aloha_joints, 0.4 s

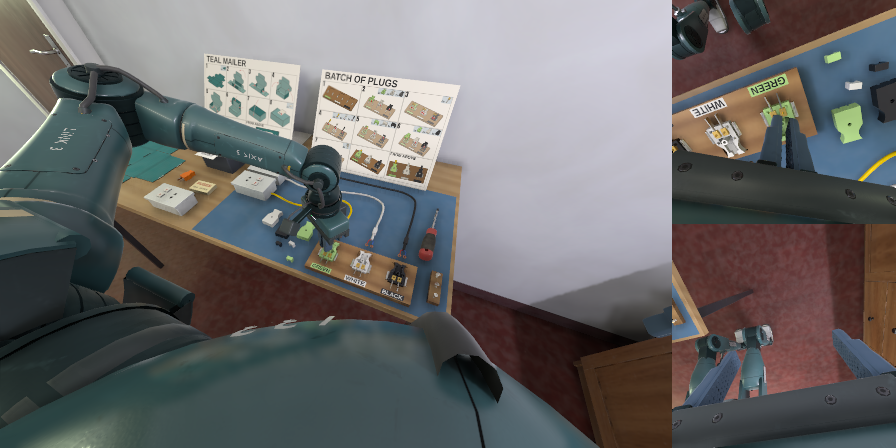R joints -5 111 12 126 111 -82 37, 329 -350 201, 0 0 -100, 0 -100 0, 110. L joints 98 46 -113 120 -94 73 40, 380 173 53, 0 0 -100, 55 84 0, 7. Torso joints 354. Base. Head 23 49. Camera 102 30 479, 61 26 -75, 39 -92 0
[1.710, 0.807, -1.969, 2.089, -1.638, 1.267, 0.696, 0.06, -0.094, 1.940, 0.202, 2.193, 1.929, -1.438, 0.652, 1.00, 0.354, 0.000, 0.000, 0.000, 0.399, 0.849]

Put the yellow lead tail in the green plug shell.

[1.701, 0.748, -1.958, 1.928, -1.586, 1.258, -0.257, 0.17, -0.097, 1.938, 0.200, 2.194, 1.924, -1.434, 0.653, 1.00, 0.355, 0.000, 0.000, 0.000, 0.397, 0.849]
